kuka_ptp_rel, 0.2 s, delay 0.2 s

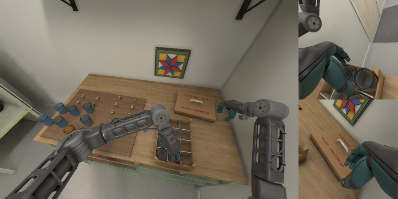R joints 40 19 -4 83 33 -87 -19, 665 -300 1035, 0 0 -100, 92 40 0, 34, tips 15 22 124, 23 71 125, 6 71 125, -10 41 67. L joints 55 20 -64 93 91 -87 -66, 415 -31 979, 1 0 -100, 65 76 1, 71, tips 15 -4 124, 24 -90 126, 6 -89 125, -10 -40 65. Torso joints 413. Base. Camera 235 19 1574, 63 16 -76, 24 -97 0

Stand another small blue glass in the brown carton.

R: PTP_REL {A1 -0.06, A2 0.00, A3 0.00, A4 -0.01, A5 0.00, A6 0.06, A7 -0.02}
R: GRIP(34.1)
L: PTP_REL {A1 -1.30, A2 7.68, A3 2.08, A4 4.05, A5 2.72, A6 0.29, A7 -0.64}
L: GRIP(70.2)
